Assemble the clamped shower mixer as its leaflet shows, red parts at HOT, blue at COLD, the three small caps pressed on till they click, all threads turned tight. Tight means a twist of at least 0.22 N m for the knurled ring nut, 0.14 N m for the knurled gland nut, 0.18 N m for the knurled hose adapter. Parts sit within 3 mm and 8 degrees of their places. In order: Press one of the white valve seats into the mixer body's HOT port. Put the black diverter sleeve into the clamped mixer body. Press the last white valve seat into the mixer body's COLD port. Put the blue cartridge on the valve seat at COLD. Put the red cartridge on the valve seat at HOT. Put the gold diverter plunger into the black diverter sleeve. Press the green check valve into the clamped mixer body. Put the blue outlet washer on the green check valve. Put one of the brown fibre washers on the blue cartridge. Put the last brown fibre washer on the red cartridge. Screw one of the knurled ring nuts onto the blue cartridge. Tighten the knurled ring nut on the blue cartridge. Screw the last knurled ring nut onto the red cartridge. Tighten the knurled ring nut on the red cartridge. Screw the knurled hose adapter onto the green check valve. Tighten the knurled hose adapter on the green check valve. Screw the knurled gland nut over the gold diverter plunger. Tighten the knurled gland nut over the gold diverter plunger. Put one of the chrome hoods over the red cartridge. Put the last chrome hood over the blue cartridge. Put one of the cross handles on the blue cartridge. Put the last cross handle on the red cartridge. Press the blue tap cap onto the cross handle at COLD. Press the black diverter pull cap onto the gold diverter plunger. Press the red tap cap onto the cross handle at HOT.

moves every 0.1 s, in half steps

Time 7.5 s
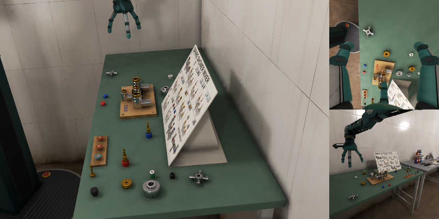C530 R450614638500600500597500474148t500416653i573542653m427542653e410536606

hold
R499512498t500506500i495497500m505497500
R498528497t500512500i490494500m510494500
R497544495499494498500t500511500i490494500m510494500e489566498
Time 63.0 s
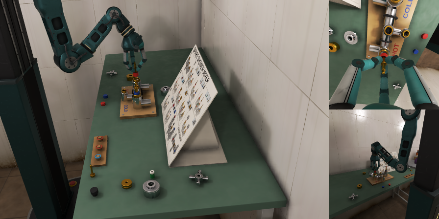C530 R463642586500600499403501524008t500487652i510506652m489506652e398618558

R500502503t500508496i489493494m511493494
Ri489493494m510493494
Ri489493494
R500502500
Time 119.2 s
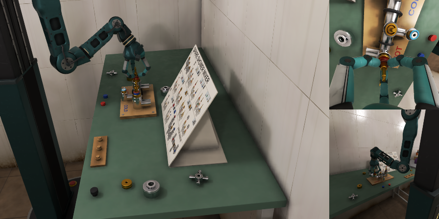C530 R462653586500600497403500524019t500481636i515509636m485509636e395618556

hold
R500500500
hold
Rt500502498i497498498
Rt500501500i499499500m501500500
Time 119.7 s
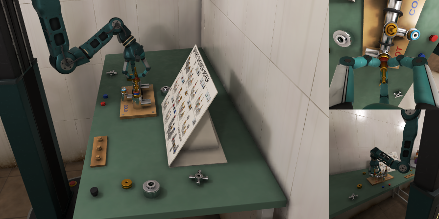C530 R463653586500600497403501524019t500481636i515509636m485509636e395618556

R500498500t500499500i501500500m499500500
Rt500498500i501501500m499501500
Rt500497500i502501500m498501500
Rt500494500i506503500m494503500
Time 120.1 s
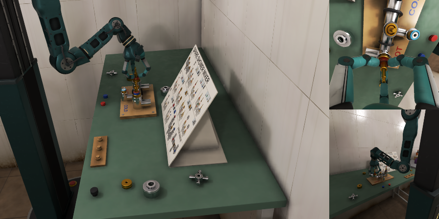C530 R463653586500600497403500524022t500479636i516509637m484509636e395618556

Ri507504500m494504500
Ri505503500
hold
Rt500499501
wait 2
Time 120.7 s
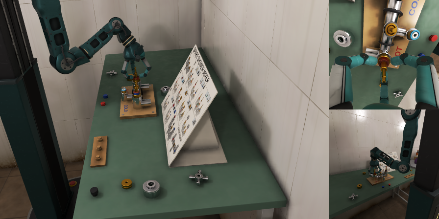C530 R463653586500600497403501524034t500474637i522513637m478513636e395618556

R500488500
R500474500
R500460500
R500452500
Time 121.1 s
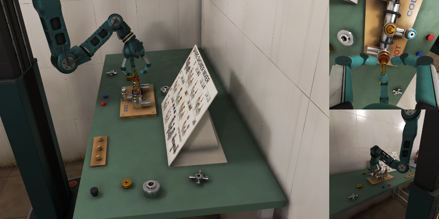C530 R463648586500600498403501524034t500474637i522513637m478513636e396618557

R500456500
R500468500498500501500
R500484500
hold
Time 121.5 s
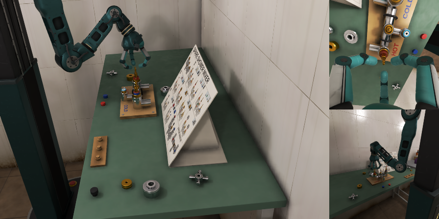C530 R462641586500600497403501524034t500474637i522513637m478513636e400618559

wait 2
Rt500498502i502501502m498501502
Rt500486511i513507511m487507511
Rt500466517i531518518m469518518
Rt500453513i542524514m458524514
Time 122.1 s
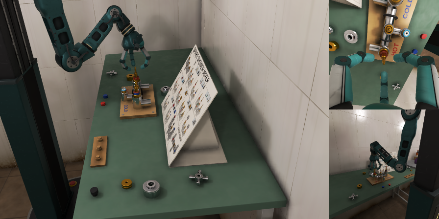C530 R463641586500600497403500524050t500466644i529517644m471517643e400618559

Rt500458505i538522505m462522505
Rt500473498i524514498m476514498
Rt500488498m489506498
hold
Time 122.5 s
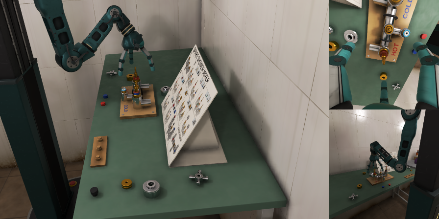C530 R463641586500600497403500524148t500417652i572542653m428542653e400618559

hold
hold
R514490502501500502500t500511500i495497500m505497500
R532480507501502502500t500513500i490494500m510494500
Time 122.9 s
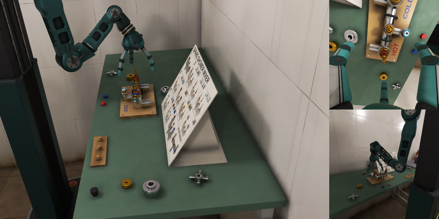C530 R464640586499600497403500524148t500418653i572542653m428542653e401618560

R554484513502504503500t500512500i490494500m510494500
R572496518502504506500t500507500i490494500m509495500
R585518520503504508500t500505500i490494500m509495500
R591536521505504507500t500504500i490494500m509495500
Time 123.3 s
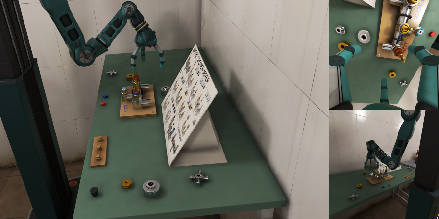C530 R478640590495600499404495526120t500431653i559534653m440534653e414615567

R591544521503504505500t500505500i490494500m509495500
R591546521503504505500t500506500i490494500m509495500
R592548523503504505500t500508500i490494500m510494500
R591546524505504504500t500508500i490494500m510494500
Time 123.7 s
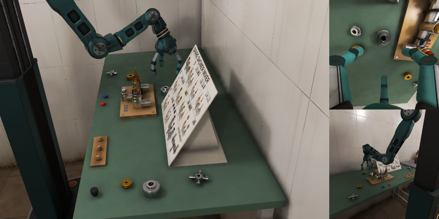C530 R497650595489599501405489529097t500439653i547527653m451528653e430608572

R587544522505504504500t500508500i490494500m510494500
R580542519505502504500t500508500i490494500m510494500
R562532515t500508500i490494500m510494500
R543522512503502500500t500509500i495497500m505497500
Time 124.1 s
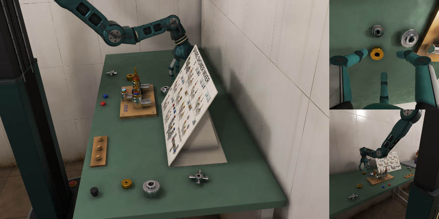C530 R514658599485599504406484530073t500449653i535520653m463521653e445597576

R522512507t500512500i496498500m505497500
Rt500512500m504498500
Rt500501500i496498499m504497499
Rt500504499i492495498m509495498
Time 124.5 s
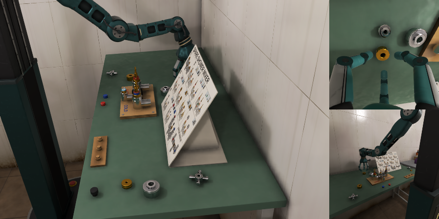C530 R517660600485599505406484531058t500461653i531518653m468518653e448594577

R500502500t500501500i499500500m501499500
R499514498499498498500t500506499i497498499m504498499
R497528500t500503500i504502501m496502501
R496538501
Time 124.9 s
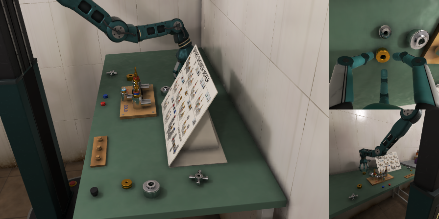C530 R517663599485599505406485530050t500464652i528516652m472516652e448595577

R498538501
R500530500
R502520499
hold
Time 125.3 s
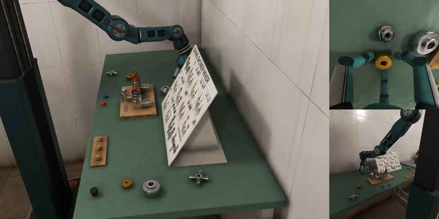C530 R516669600485599505406485530054t500464652i530518653m469518653e449593578

R500502500
hold
hold
Rt500504500i496497500m505497500
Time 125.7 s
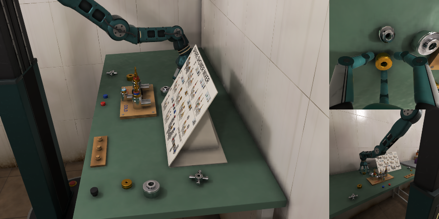C530 R516670600486599505406485530054t500464652i530518653m469518653e449593578

hold
Rt500504500i496497500
Rt500504500i495497500m505497500
Rt500504500m505497500
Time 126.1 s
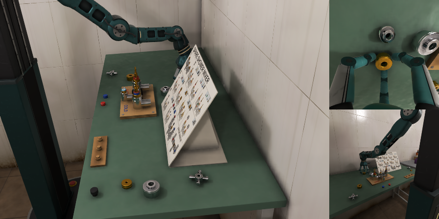C530 R516670600486599505406485530042t500470652i525514653m475514653e449593578

Rt500504500i496497500m505497500
Rt500504501i495497500m501500500
Rt500501500i498499499m503499499
Rt500507497i490494495m512493495
Rt500513494i483490491m520489490
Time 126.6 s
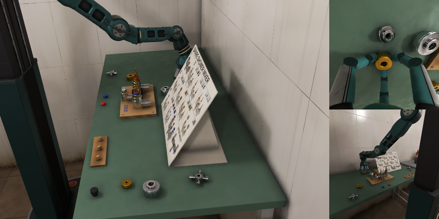C530 R516670600486599505406485530036t500472652i522513652m477513653e449593578

R500492500i483490491
R497478500t500513495m518490491
R488464496499498498500m517490492
R470454492498494497500i484491493
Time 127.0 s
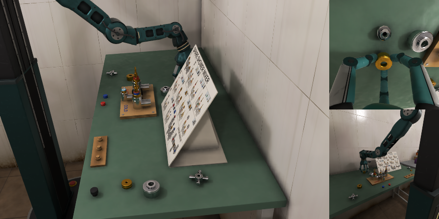C530 R515664599487599504405486529035t500473652i522513652m478513652e446596577

R450448484498490494500t500515494i482489491m519489490
R434448473497488492500t500517493i479488490m522487489
R435450457497488492500t500519492i477487488m524486487
R451450441497492490500
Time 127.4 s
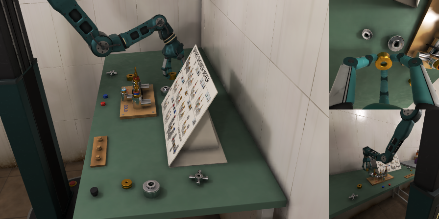C530 R502653592493600502403493522034t500473652i522513652m479512652e431607571

R473452431497498490500m523486487
R492458427497504492500
R505464438497504495500
R508474455498504497500
